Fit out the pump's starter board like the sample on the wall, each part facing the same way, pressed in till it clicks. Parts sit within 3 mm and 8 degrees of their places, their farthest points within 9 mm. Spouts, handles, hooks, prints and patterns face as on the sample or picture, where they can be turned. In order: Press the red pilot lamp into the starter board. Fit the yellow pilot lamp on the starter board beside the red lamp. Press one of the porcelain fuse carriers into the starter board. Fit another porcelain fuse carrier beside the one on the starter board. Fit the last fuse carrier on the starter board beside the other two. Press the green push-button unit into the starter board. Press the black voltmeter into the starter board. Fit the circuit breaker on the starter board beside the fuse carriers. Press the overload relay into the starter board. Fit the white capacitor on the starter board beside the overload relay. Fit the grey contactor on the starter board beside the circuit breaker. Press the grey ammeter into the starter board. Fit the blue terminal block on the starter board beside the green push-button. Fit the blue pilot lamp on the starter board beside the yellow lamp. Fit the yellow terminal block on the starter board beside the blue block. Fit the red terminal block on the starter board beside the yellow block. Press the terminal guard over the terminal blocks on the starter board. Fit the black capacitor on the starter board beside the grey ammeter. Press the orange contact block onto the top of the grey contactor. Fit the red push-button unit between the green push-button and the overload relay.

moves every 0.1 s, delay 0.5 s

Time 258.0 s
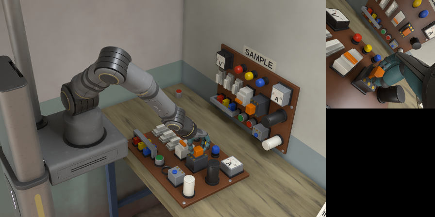C534 R532751546502600500585498553029t514517605i518559605m503560605e466645506

R494504564500494501500
R494505568500493500500
R493506569500493500500i500501500
R493506569500493500500
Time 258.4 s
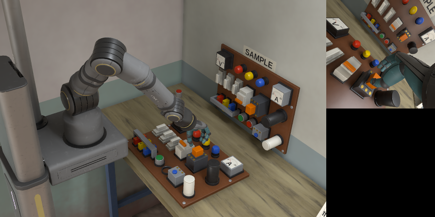C534 R532745551502600500584498554035t514515604i518562605m503562605e464640511

R493506569500493500500
R493507570500493500500
R493507570500493500500
R493508570500493500500
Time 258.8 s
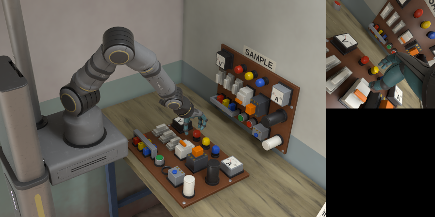C534 R530746572501600500580499559051t513507604i518571606m503571605e470638525

R492508569500493500500
R492508569501493500500
R492508569501493500500
R492508569500493500500
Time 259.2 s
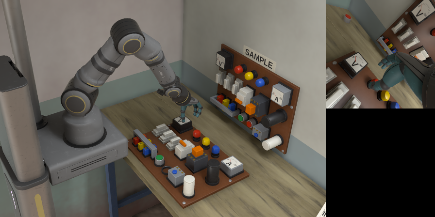C534 R527748595501600500575499566052t513507604i518571606m503571605e475639542

R492509569500493500500
R492509569500493500500
R493510568500494500500
R493510566500494500500
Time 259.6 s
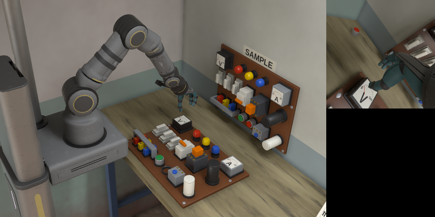C534 R525751619500600500570500572052t513507604i518571606m503571605e475644561

R493510562501494500500e482543540
R494510554501495500500e485542531
R495510543501496500500
R497511528
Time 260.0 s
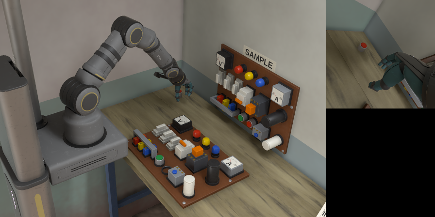C534 R522755643500600500564500577052t513507604i518571606m503571605e471652579

R499511514
R500507504
hold
R500501499
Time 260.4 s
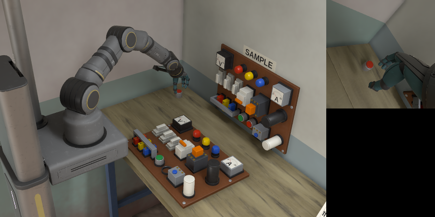C534 R520759667499600500558501582052t513507604i518571606m503571605e464670595

hold
hold
hold
hold
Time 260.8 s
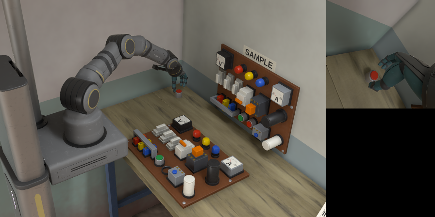C534 R519762672499600500557500582052t513507604i518571606m503571605e463675597

R501499498
hold
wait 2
R501505500t500504500i500498500m500497500
R501510500t500506500i500496500m500495500
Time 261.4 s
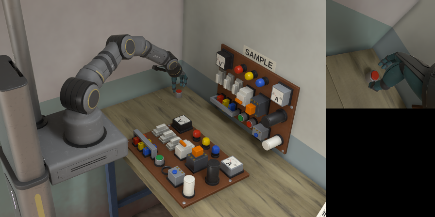C534 R519762672499600500557500582052t513507604i518571606m503571605e463675597

R500515500i500496500m500495500
R500514500t500505500i500495500m500495500
R500510499t500504500i500495500m500495500
R501505499t500504500i500495500m500495500
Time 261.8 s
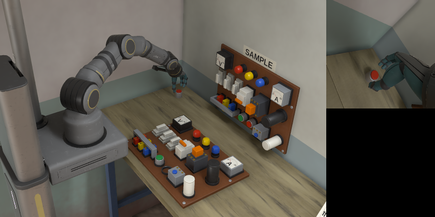C534 R519762672499600500557500582051t513507604i518571606m503571605e464675597

R501502499t500504500i500494500m500495500
Ri500494500m500495500
Rt500504500i500494500m500495500
Ri500494500m500495500
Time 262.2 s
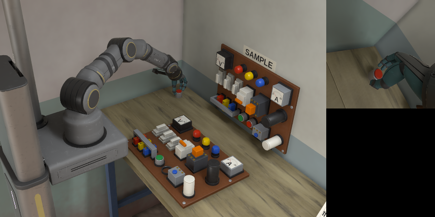C534 R519767672499600500557500582039t513514604i518566606m503564605e464679597

Rt500499500i500494500m500497500
Rt500509498i500493498m500497499
Rt501521495i499488496m500495498
Rt503530490i499484494m501492497
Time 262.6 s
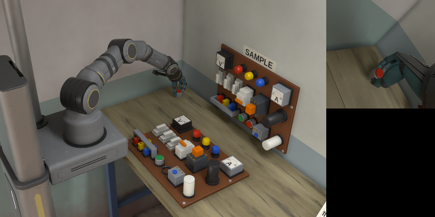C534 R519768672499600500557500582030t513517604i518559606m503559605e465679597

Rt502521494i499489496m501495498
Rt502519495
R500496499t502518495
R500491498m500493497
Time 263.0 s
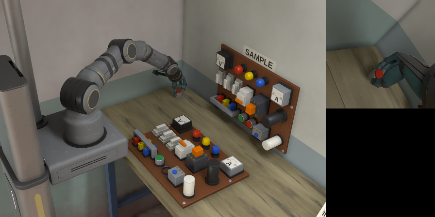C534 R519768672499600500557500582026t513517604i518555606m503556605e465679597

R500485491
R499481478500499500500
R497479462500497500500
R494479449500496500500t502520494i499487496
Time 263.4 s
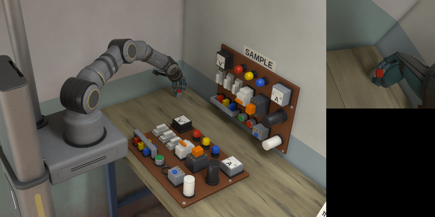C534 R519768672499600500557500582025t513519604i518556605m504557605e465679597

R492480440500495500500t502522493i499486495m501493497
R492482436500494500500t502525491i499484494m501492497
R492484435500493501500t502526491i499483494
R492485434499493501500m500491497
